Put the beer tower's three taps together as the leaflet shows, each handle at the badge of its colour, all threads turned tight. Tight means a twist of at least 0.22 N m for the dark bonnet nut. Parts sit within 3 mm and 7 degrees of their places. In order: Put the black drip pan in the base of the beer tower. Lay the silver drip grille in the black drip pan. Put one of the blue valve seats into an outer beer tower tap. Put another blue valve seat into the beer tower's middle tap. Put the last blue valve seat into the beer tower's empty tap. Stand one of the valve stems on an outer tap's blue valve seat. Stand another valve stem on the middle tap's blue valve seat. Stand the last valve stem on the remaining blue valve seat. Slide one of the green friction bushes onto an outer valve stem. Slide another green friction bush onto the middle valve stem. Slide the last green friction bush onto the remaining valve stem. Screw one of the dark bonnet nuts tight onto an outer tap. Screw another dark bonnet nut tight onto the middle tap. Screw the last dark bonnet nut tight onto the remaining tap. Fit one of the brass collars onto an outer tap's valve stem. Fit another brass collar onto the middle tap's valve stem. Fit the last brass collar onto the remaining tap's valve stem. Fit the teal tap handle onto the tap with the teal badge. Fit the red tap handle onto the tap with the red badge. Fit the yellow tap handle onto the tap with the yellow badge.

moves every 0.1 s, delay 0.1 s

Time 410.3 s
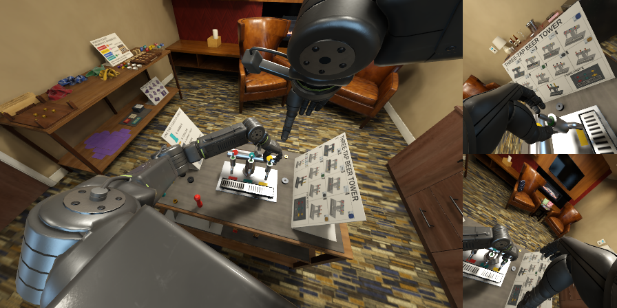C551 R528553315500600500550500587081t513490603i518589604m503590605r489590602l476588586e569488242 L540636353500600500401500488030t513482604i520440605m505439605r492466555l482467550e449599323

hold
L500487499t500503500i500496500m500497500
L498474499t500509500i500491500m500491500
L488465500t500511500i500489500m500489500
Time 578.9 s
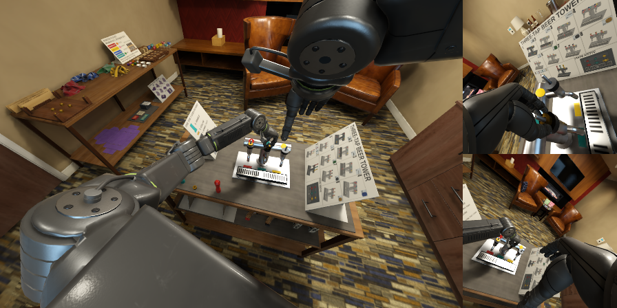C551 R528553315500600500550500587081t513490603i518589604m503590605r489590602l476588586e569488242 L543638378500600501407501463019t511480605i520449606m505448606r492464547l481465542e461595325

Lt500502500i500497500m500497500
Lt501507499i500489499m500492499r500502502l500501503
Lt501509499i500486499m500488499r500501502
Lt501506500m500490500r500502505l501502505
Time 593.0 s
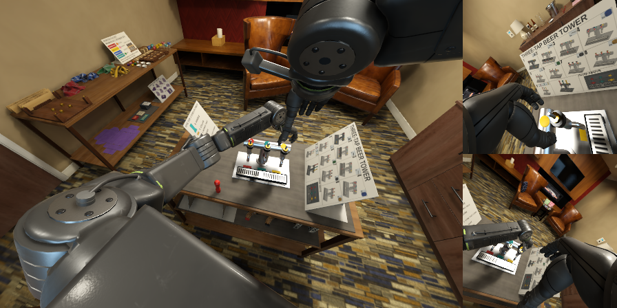C551 R528553315500600500550500587081t513490603i518589604m503590605r489590602l476588586e568488242 L554626372500600501406501465050t513492604i520430606m505430605r491466556l482467550e468591326

L425499490499507501500
L423503490499508501500
L423505490499509501500
L424506490499509500500
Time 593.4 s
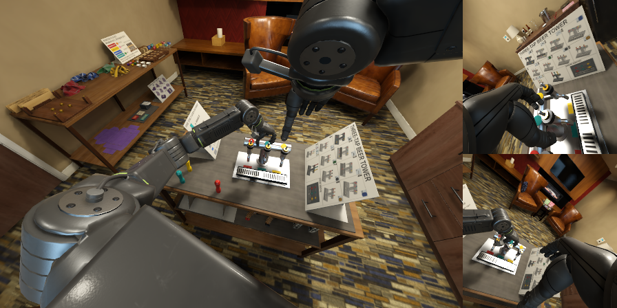C551 R529553315500600500550500587081t513490603i518589604m503590605r489590602l476588586e569488242 L527626369500600501404500473050t513492604i520430606m505430605r491467556l482468550e443594325

L424508490499509500500
L424509490499509501500
L424510490499510501500
L424511490499510501500
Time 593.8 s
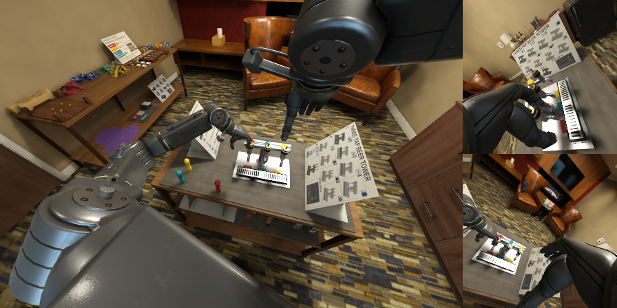C551 R529553315500600500550500587081t513490603i518589604m503590605r489590602l476588586e569488242 L500630366500600501401500485050t513492604i520430606m505430605r491467556l482468550e419591318

L424512490499510501500
L425513490499510501500
L426515491499510500500
L426517491499509500500
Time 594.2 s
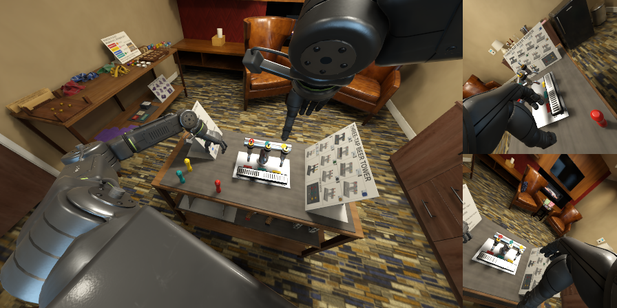C551 R529553315500600500550500587081t513490603i518589604m503590605r489590602l476588586e570488242 L473634363500600500400500497050t513492604i520430606m505430605r491467556l482468550e402582310

L426519491499508500500
L426521491500508501500
L427525491500508501500e484478488
L433530492500507501500e491490491
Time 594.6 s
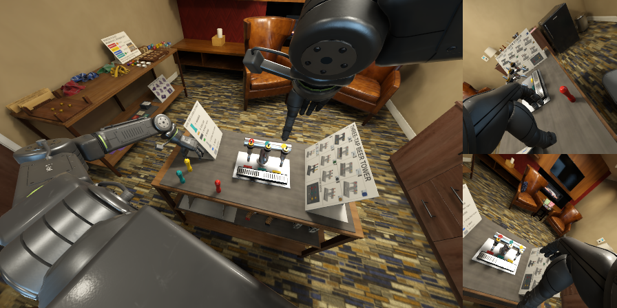C551 R529553315500600500550500587081t513490603i518589604m503590605r489590602l476588586e570488242 L447642361500600500400500507050t513492604i520430606m505430605r491467556l482468550e393572304

L442536492500506501500e498507494
L457539494500504501500
L475538495500503501500
L489530497
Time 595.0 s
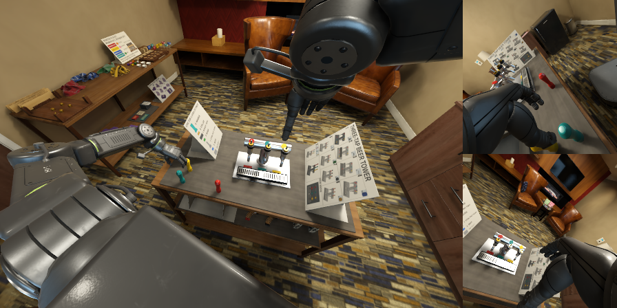C551 R529553315500600500550500587081t513490603i518589604m503590605r489590602l476588586e570489242 L430655359501600500401501513050t513492604i520430606m505430605r491467556l482468550e393577302

hold
L500506498
hold
hold
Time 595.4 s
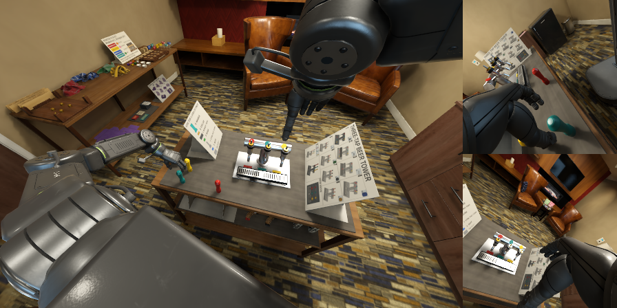C551 R529553315500600500550500587081t513490603i518589604m503590605r489590602l476588586e570488242 L430660359500600500401500514050t513492604i520430606m505430605r491467556l482468550e394581301

hold
L500507499
L501515500
L502520500
L501520499
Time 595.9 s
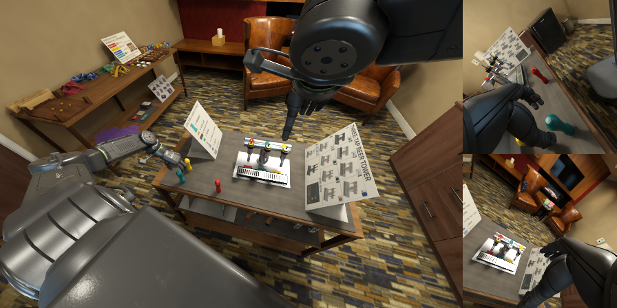C551 R529553315500600500550500587081t513490603i518589604m503590605r489590602l476588586e570489242 L430663359500600500401500514050t513492604i520430606m505430605r491467556l482468550e397585302

L501517499
L501513498
L500508498
hold
